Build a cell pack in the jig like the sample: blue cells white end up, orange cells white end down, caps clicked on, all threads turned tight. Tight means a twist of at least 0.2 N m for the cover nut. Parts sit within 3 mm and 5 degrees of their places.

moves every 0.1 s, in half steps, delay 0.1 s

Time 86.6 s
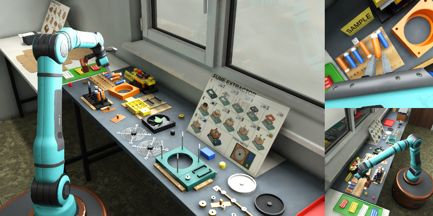C529 R418706720530595503510500400017

R467438456499618499500
R465442452500618500500
R462444446500618500500
R462448444504618504500
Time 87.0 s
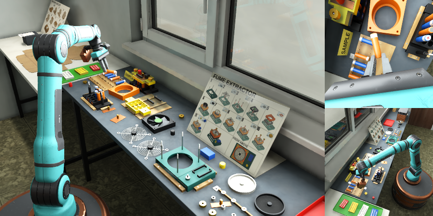C529 R413698714527595486453500412017

R462454444512616508500
R464460448525612512500
R465466452537606513500
R468468458550602511500
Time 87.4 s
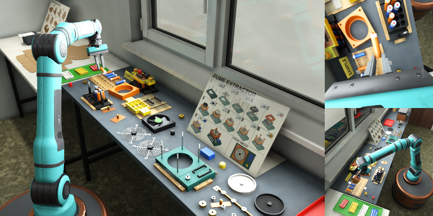C529 R408691705511597478409501459017

R470472459558600505500
R477474460564598496500
R483476457563596487500
R488478457560592479500
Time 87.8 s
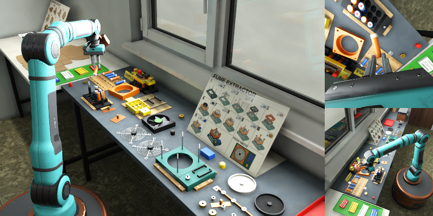C529 R403686698502600505401501515017

R491482457554588471500
R494486456547584467500
R497488453542580463500
R499490450536580460500
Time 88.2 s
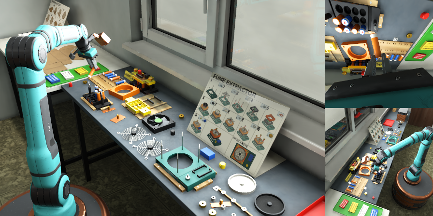C529 R402684692525592529422501562017

R499492448532580456500
R500498443528582449500
R501504436521582441500
R503508432518578433500
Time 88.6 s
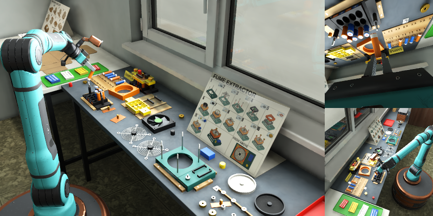C529 R402683683558577527457500590017

R503512432512564427500
R503514438508548432500
R501514452503528443500
R501510466501516460500
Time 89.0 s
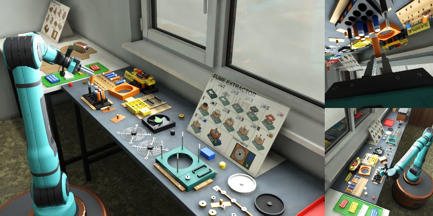C529 R403686673588547505494500600017

R499506480499508477500
R500500489500504489500
hold
hold
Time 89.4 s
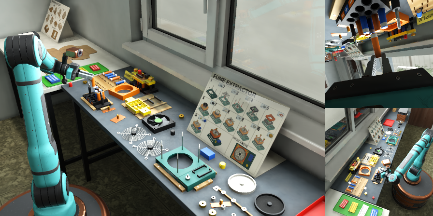C529 R403687669595531499501500600017

hold
R499506499
R499518499
R499534499
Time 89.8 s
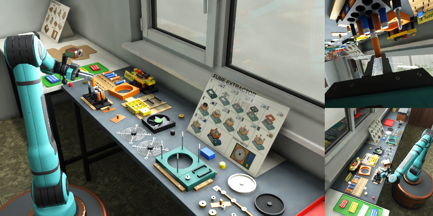C529 R403688669595531499501500600017

R499546499
R499552499
R497550497
R497544497
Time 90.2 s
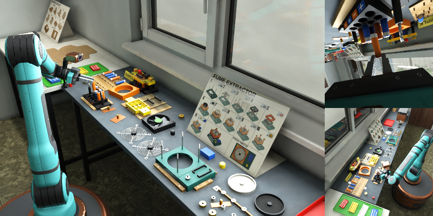C529 R403694669595530499501500600017

R497536497
R500530497
R500528497
R500524497
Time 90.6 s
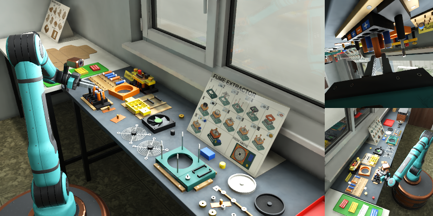C529 R403702669595530499501500600017

R499520499
R499512499
hold
hold
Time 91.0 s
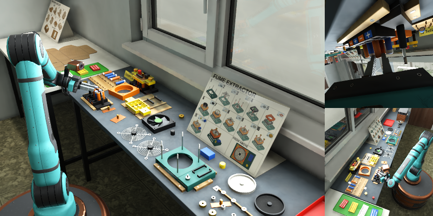C529 R403705669595531499501500600017

hold
R499498499500500500510
R499498499500500500506
hold
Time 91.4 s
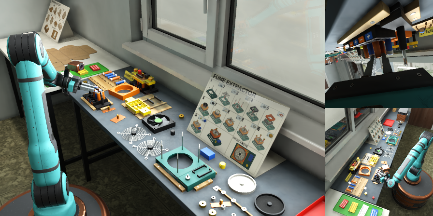C529 R403706669595531499501500600023

hold
R500496497
R499486499500500503500
R500476503500498506500
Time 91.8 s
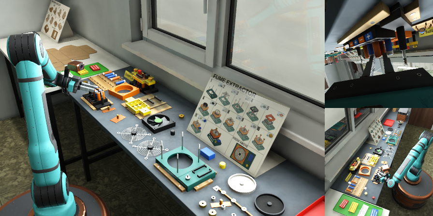C529 R403706669595531499501500600023

R512462519501492520500
R530458541499484537500
R557470574495470558500
R575490604492458574500
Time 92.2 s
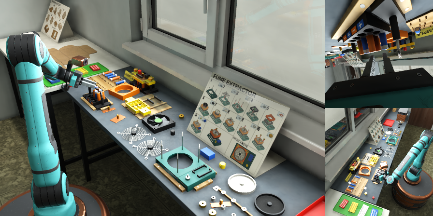C529 R406701673590543503496501600023

R583512622488450581500
R581526628485446579500
R575534628482446576500
R569538626478448572500
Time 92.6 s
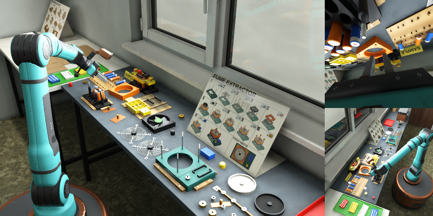C529 R418704692560578517470503595023

R563540620476454565500
R554540612476464559500
R541532589481476545500
R528524561486486530500
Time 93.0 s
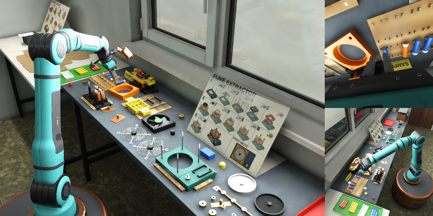C529 R428710712524596514447501585023

R516512533
hold
R502500504
hold
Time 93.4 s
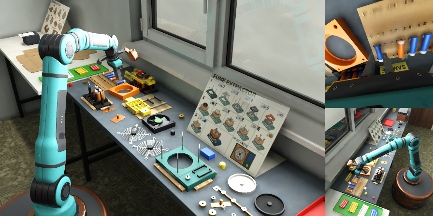C529 R431713718514598510443500582023

hold
hold
R499510499
R497524497
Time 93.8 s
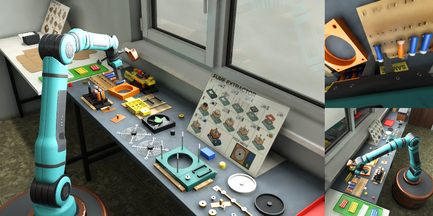C529 R431713718514598510443500582023

R497534497
R497536497
R499528499
R499520499
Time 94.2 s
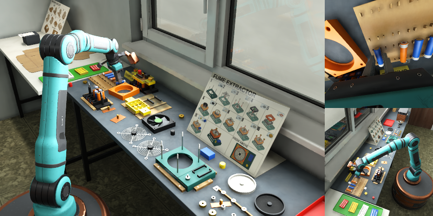C529 R431719718514598510443500582023

hold
hold
hold
hold
R500498497500500500477
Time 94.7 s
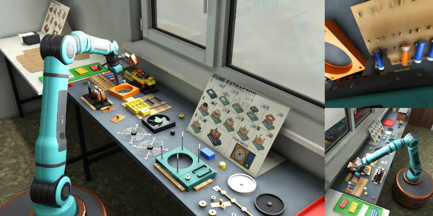C529 R431721718514598510443500582023

hold
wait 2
R499494499
R499486499
R494470497
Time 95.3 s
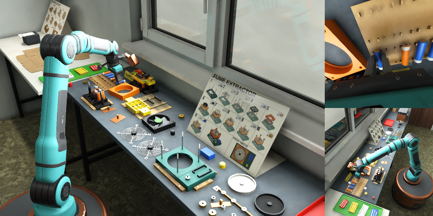C529 R431721718515598510443500582017

R487448496
R466438493
R436440487
R410466483
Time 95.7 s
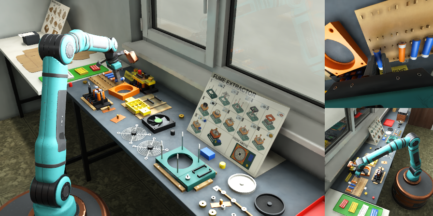C529 R429715717514598510443500582017

R396498480
R407528483
R431548486
R460548490
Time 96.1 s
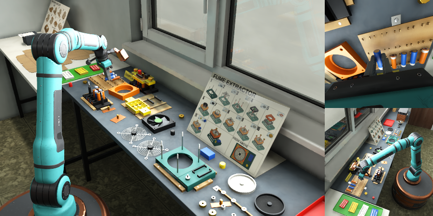C529 R413714715515598510443500582017

R480538492
R491524498
R497512497
hold
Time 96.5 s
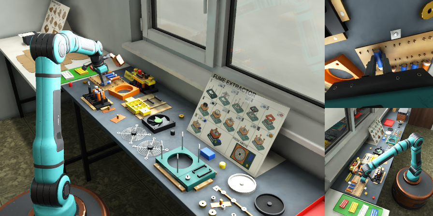C529 R409720714514598510443500582017

hold
hold
R499496499500500500510
R499496499500500500506
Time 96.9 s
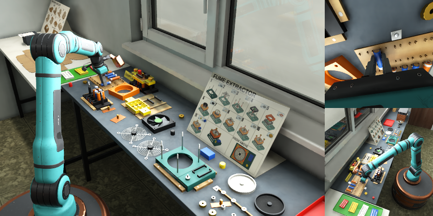C529 R409721714514598510443500582017

hold
R501488499499500501500
R504482501496500507500
R516482509486500525500
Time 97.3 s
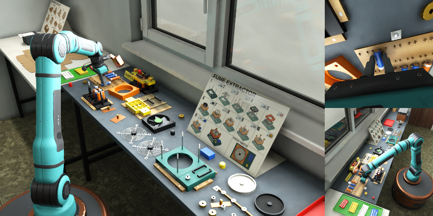C529 R409721714514599509443500582023

R529490519472500542500
R541496527461500557500
R544500529459500563500
R533504520470500548500
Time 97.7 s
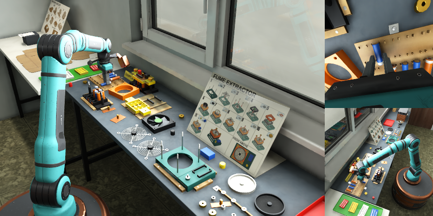C529 R413719717496600497444500583023

R520508510481500529500
hold
hold
R499500499
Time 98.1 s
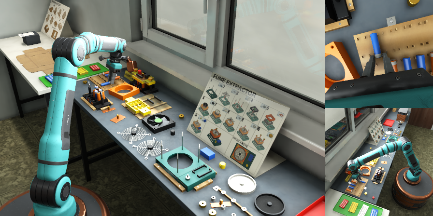C529 R417720719475595483444500583023

hold
hold
R499500499500500500477
hold
hold
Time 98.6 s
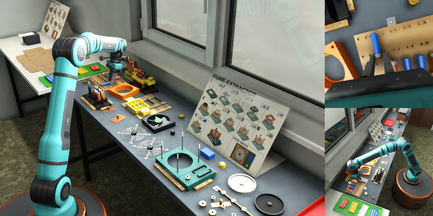C529 R417720719474595482444500583019

hold
R499494499
R499486499
R500472497503502497500
R498458496505502494500
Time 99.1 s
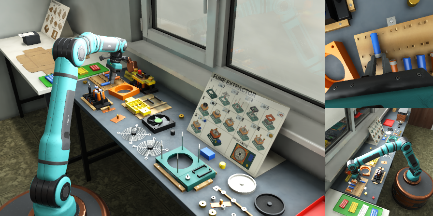C529 R417720720474595482444500583017

R497442486512508481500
R493428472521514465500
R488416454532522445500
R483406436538528429500
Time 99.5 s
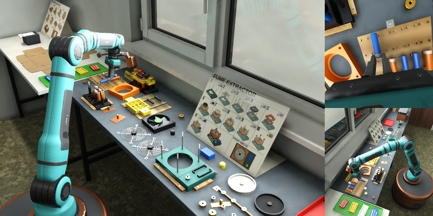C529 R417711717485598490448501585017

R477404422540534418500
R469406407538536408500
R461410394535538402500
R452422380529538397500
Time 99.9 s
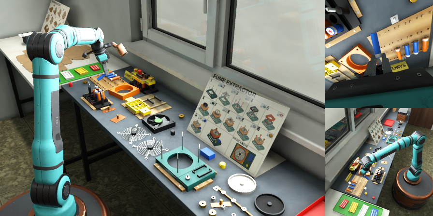C529 R414698706524597508463501593017

R446434372525540393500
R442454374520538396500
R441474384514536402500
R451490409508530420500
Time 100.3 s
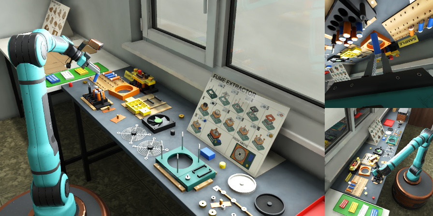C529 R407688686575566510485501599017

R462502438505522442500
R479504464501514466500
R489502482501508482500
R495498490
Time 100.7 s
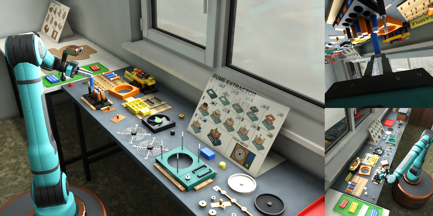C529 R400687675594534501499500600017

hold
hold
hold
R499498499
hold
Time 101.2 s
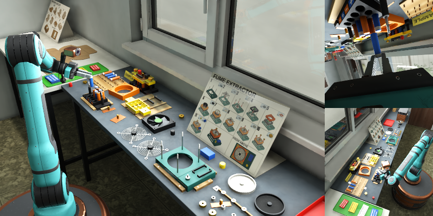C529 R400688674595531499501500600017

R499506499
R498516496
R498530496
R498542496
R500550497
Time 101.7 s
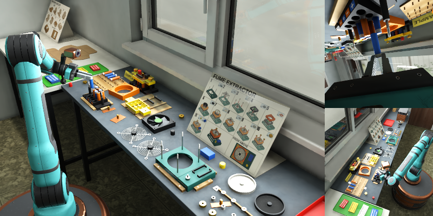C529 R400690674595531499501500600017

R499550499
R500544497
R500538497
R499532499499500501500
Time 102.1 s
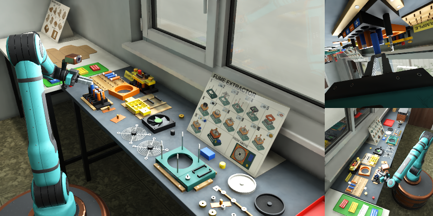C529 R400698674595530499501500600017

R499528499
R497524497
R498520496
R498514496
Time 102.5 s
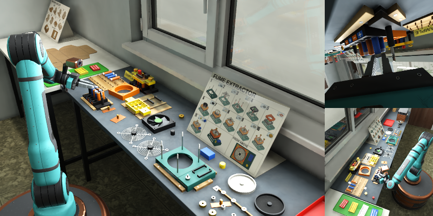C529 R400704674595531499501500600017

hold
hold
R499498499
hold
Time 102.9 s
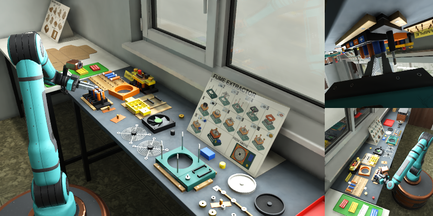C529 R400706674595531499501500600017

hold
R499498499501500499510
R499498499501500499506
hold
R500496497500500500500
R499494499
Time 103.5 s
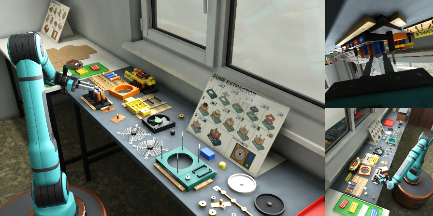C529 R400706674595531499501500600023

R496486499500498503500
R496474507500494508500
R500454524501488523500
R511444548499482540500
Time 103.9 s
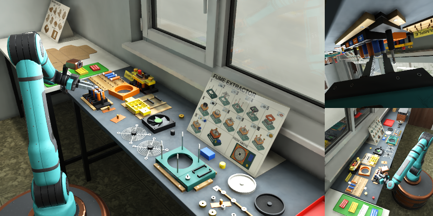C529 R399704674595532500500500600023

R526442578495472558500
R540456604492464571500
R551478628489458580500
R554504642484456583500
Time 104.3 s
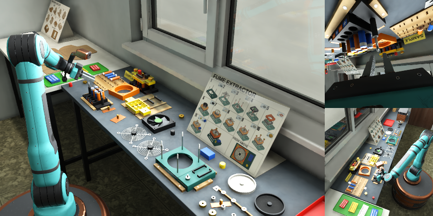C529 R403697685581557510487502599023

R556528649480454584500
R557544648475456583500
R556556643472458580500
R551560634471462573500
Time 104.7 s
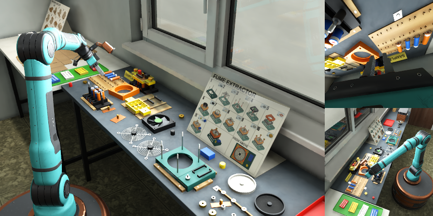C529 R411700708543589515463503593023

R543558616473468562500
R535550592479476546500
R525536561487486529500
R514522535
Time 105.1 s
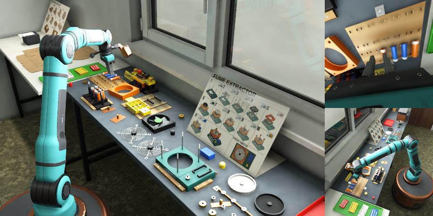C529 R419710728507600503446501584023

R506510517497498506500
hold
hold
hold
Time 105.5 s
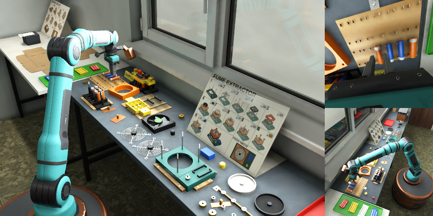C529 R421713733500600500443500582023

hold
R498512496
R498524496
R498536496
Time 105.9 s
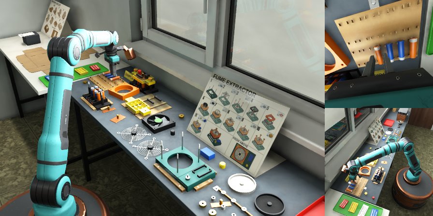C529 R421714733500600500443500582023

R498536496
R498528496
R498518496
R499508499
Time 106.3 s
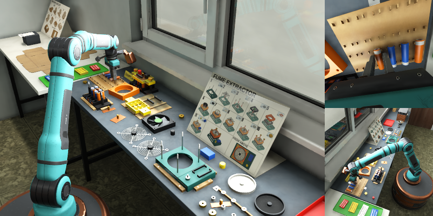C529 R421720732500600500443500582023

hold
hold
hold
hold
R500496497500500500477
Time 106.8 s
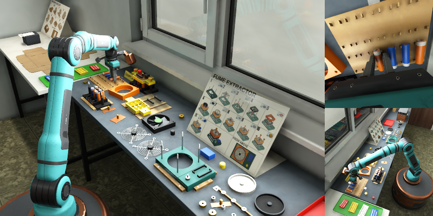C529 R421721732500600500443500582023

hold
hold
hold
R499492499
R499486499
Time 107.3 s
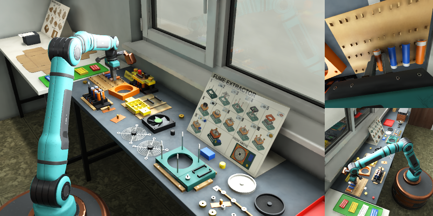C529 R421721732500600500443500582017

R497470494
R492450488
R478438474
R456440457
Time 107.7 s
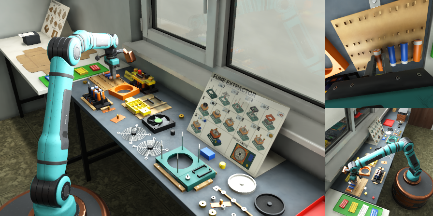C529 R420715731500600500443500582017

R433464446
R418498447
R423530457
R442548471
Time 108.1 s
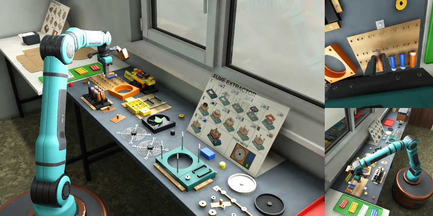C529 R408713723500600500443500582017

R465548485
R483538492
R493526496
hold
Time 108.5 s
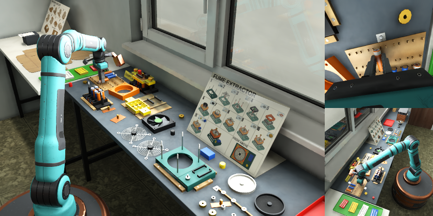C529 R404720721500600500443500582017

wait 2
R499496499
hold
R499496499500500500510
R499496499500500500506
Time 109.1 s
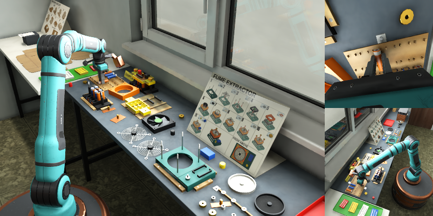C529 R404721721500600500443500582017

hold
R500488500499500501500
R504480501497500506500
R516480509491500516500
